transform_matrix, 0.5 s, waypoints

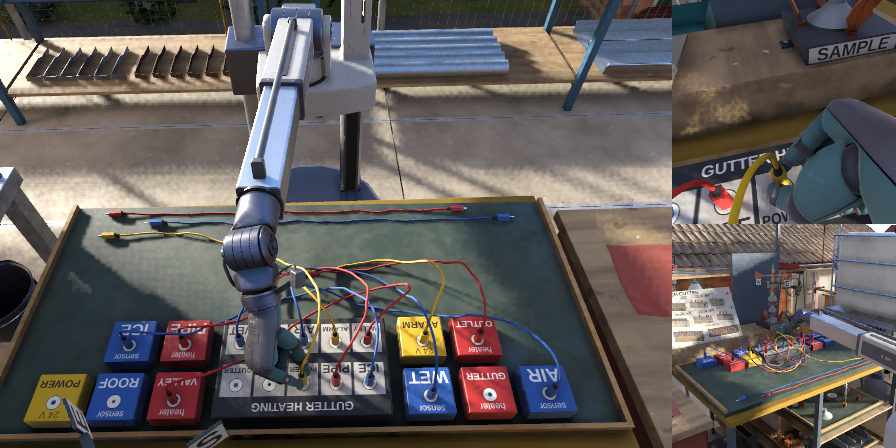R 979 -5 84, 22 59 -77, 84 -52 -16, 0, tips 13 39 122, 16 62 122, 7 32 69, -8 29 64, -17 31 56. Base. Camera 1295 37 849, -64 3 -77, 6 100 0
matrix: 0.496 0.840 0.221 0.979 0.616 -0.519 0.593 -0.005 0.613 -0.158 -0.774 0.084; gripper: 0.000; thumb: 0.013 0.039 0.122; index: 0.016 0.062 0.122; middle: 0.007 0.032 0.069; ring: -0.008 0.029 0.064; little: -0.017 0.031 0.056
base: 0.000 0.000 0.000

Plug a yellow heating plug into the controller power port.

matrix: 0.495 0.840 0.222 0.979 0.606 -0.517 0.605 -0.006 0.623 -0.165 -0.764 0.079; gripper: 0.001; thumb: 0.016 0.055 0.116; index: 0.018 0.049 0.119; middle: 0.007 0.032 0.070; ring: -0.008 0.028 0.062; little: -0.016 0.031 0.057
